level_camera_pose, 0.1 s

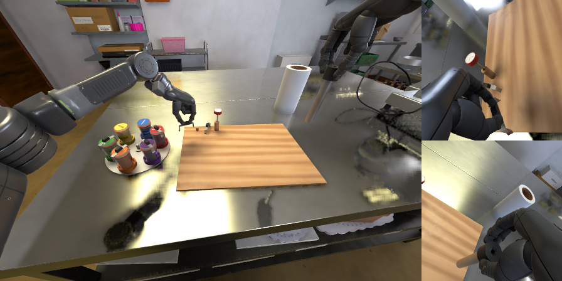R 274 95 355, 0 100 0, 0 0 100, 23, tips 15 27 124, 23 65 125, 7 67 126, -10 43 56, -22 42 51. L -94 309 474, -1 100 -1, -89 -1 -45, 4, tips 15 -33 124, 15 -62 125, 6 -44 67, -10 -40 59, -21 -39 54. Base. Head 0 30. Camera 414, 0 65 76, 100 0 0
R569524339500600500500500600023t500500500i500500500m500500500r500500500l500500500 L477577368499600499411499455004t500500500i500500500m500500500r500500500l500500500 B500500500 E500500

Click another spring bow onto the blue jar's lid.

R568524339500600500500500600009t500520494i499494498m499487495l501500500 L467568370499600499417499444000t501487496i502514496m500500498r500499498l500499498 E500499
